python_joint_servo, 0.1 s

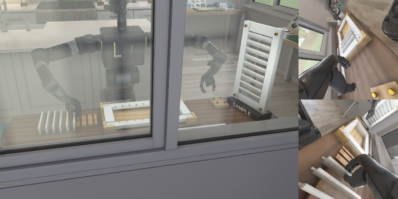R joints 66 75 -74 90 119 -61 -89, 449 -374 833, 21 -2 -98, 6 100 0, 5, tips 15 37 124, 23 57 125, 7 58 125, -10 40 63, -21 40 56. L joints 67 84 -67 87 126 -61 -100, 463 458 907, 42 5 -91, -12 99 0, 53, tips 15 -13 124, 24 -81 126, 6 -81 125, -10 -40 66, -22 -39 59. Torso joints 254. Base. Camera 1936 -357 1653, -86 25 -45, 27 96 1
right.servo_j([1.156, 1.307, -1.291, 1.576, 2.077, -1.061, -1.547])
right.gripper.move(0.005)
right.move_thumb(0.015, 0.037, 0.124)
right.move_index(0.023, 0.057, 0.125)
right.move_middle(0.007, 0.058, 0.125)
right.move_ring(-0.010, 0.040, 0.063)
right.move_little(-0.021, 0.040, 0.056)
left.servo_j([1.168, 1.472, -1.174, 1.525, 2.194, -1.062, -1.753])
left.gripper.move(0.053)
left.move_thumb(0.015, -0.013, 0.124)
left.move_index(0.024, -0.081, 0.126)
left.move_middle(0.006, -0.081, 0.125)
left.move_ring(-0.010, -0.040, 0.066)
left.move_little(-0.022, -0.039, 0.059)
torso.move(0.254)
base.move(0.000, 0.000, 0.000)

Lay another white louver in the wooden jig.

right.servo_j([1.190, 1.323, -1.266, 1.603, 2.070, -1.104, -1.502])
right.gripper.move(0.000)
right.move_thumb(0.017, 0.052, 0.118)
right.move_index(0.022, 0.048, 0.122)
right.move_middle(0.006, 0.051, 0.122)
right.move_ring(-0.010, 0.040, 0.060)
right.move_little(-0.021, 0.040, 0.054)
left.gripper.move(0.054)
left.move_index(0.024, -0.080, 0.125)
left.move_middle(0.006, -0.081, 0.126)
left.move_ring(-0.010, -0.039, 0.066)
left.move_little(-0.021, -0.039, 0.059)
